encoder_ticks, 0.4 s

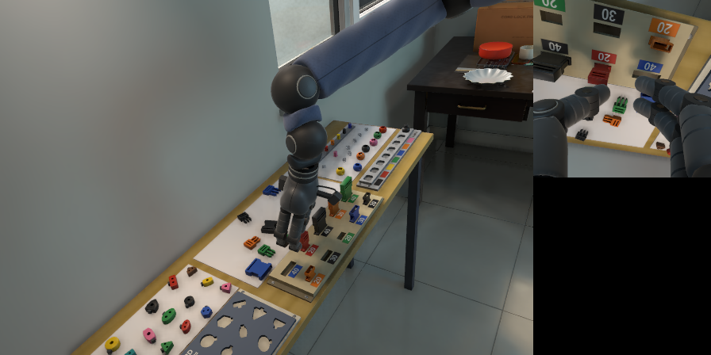R joints 70 41 -94 108 -73 -32 57, 709 -185 93, 22 -1 -97, -9 99 -3, 29, tips 0 -26 177, 15 25 178, -15 26 179. Torso joints 867. Base. Camera 304 387 691, 53 -66 -53, -83 -54 -16
2846,2515,983,3276,1217,1689,2702,29,0,-26,177,15,25,178,-15,26,179,867,0,0,2048

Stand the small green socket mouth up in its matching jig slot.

2836,2485,1017,3067,1211,1834,2656,29,0,-26,177,15,25,179,-15,25,178,867,0,0,2048
